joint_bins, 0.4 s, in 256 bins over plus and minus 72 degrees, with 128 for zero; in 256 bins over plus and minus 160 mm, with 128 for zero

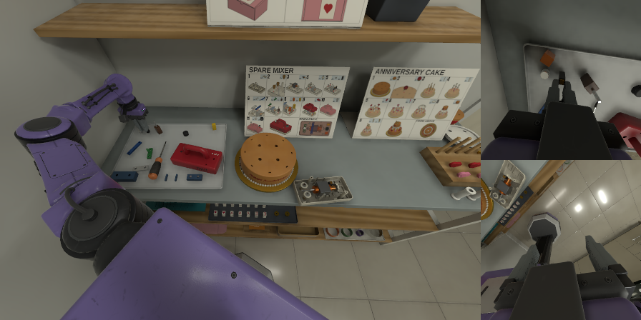R joints 163 74 57 118 8 -152 109, 341 -319 375, 0 0 -100, 0 -100 0, 94. L joints 90 86 74 56 -54 -92 24, 382 727 46, 0 0 -100, 47 -88 0, 11. Torso joints 779. Base. Head 31 55. Camera 112 37 624, 49 29 -82, 52 -86 0

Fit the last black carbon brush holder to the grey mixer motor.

128 128 128 128 128 128 128 255 138 139 135 150 123 112 149 0 128 128 128 128 128 128
